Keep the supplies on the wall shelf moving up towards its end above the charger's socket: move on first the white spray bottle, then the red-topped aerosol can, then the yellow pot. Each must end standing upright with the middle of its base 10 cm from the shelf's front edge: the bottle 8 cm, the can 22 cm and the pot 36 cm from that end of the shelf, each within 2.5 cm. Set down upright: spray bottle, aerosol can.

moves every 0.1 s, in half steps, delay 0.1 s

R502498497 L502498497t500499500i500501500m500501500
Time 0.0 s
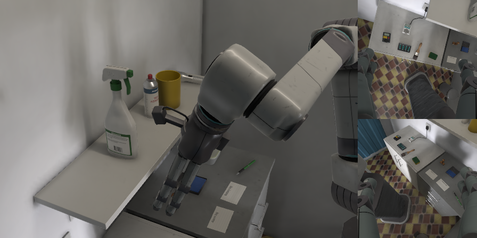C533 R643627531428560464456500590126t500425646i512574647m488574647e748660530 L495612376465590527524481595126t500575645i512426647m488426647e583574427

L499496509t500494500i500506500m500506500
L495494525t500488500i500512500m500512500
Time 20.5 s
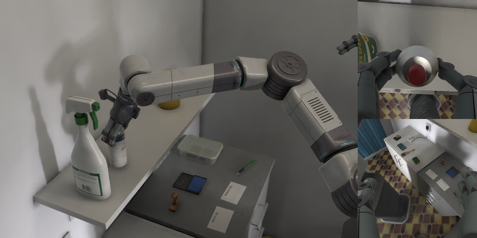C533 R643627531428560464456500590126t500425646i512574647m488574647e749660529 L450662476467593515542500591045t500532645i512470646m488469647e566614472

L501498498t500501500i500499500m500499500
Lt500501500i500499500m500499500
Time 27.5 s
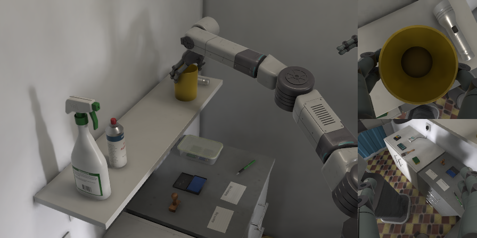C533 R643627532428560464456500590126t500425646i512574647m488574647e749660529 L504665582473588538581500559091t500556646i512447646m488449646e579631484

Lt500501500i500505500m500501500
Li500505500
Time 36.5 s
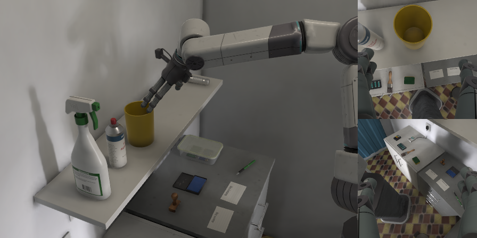C533 R643627532428560464456500590126t500425646i512574647m488574647e749660529 L485641496462588528560500580126t500576646i512426646m488426646e599582450

hold
hold
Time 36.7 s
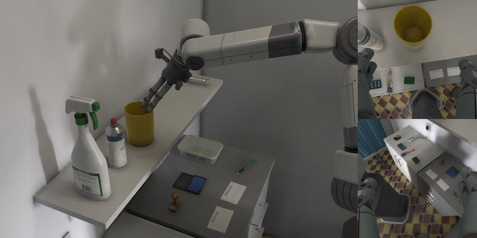C533 R643627532428560464456500590126t500425646i512574647m488574647e749660529 L485641497462588528560500580126t500576646i512426646m488426646e599582450

done
